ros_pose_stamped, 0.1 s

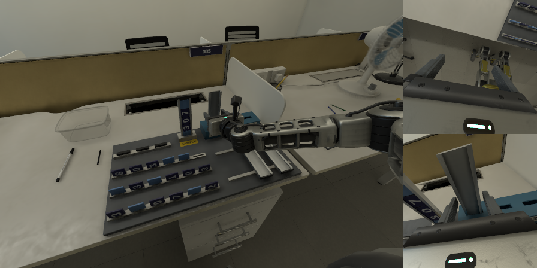R 583 -227 108, 97 0 -26, -1 -100 0, 57. L 280 320 303, 0 0 -100, 0 -100 0, 110. Base. Head -18 42. Camera 120 -26 461, 71 -23 -67, -31 -95 0
right_pose: {position: {x: 0.5832, y: -0.2271, z: 0.1081}, orientation: {x: 0.793, y: -0.002, z: 0.609, w: 0.002}}
right_gripper: {position: 0.0575}
left_pose: {position: {x: 0.2795, y: 0.3204, z: 0.3032}, orientation: {x: 1.000, y: 0.000, z: 0.000, w: 0.000}}
left_gripper: {position: 0.1100}
base: {forward: 0.0000, left: 0.0000, turn_left: 0.000}
head: {pan: -0.313, tilt: 0.734}

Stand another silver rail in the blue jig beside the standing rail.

right_pose: {position: {x: 0.5674, y: -0.2277, z: 0.1081}, orientation: {x: 0.807, y: -0.001, z: 0.590, w: 0.003}}
left_pose: {position: {x: 0.2793, y: 0.3204, z: 0.3033}, orientation: {x: 1.000, y: 0.000, z: 0.000, w: 0.000}}
base: {forward: 0.0000, left: 0.0001, turn_left: 0.000}
